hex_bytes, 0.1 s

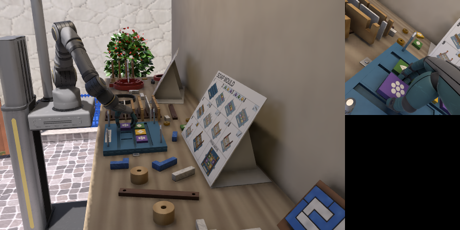R -197 451 1218, -5 97 22, 98 1 19, 37, tips 13 13 105, 18 63 106, 3 63 105. Base. Camera 490, 0 32 95, 100 0 0

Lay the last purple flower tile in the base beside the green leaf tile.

7FC801816800800800BA7800800800800800800800800800800800800
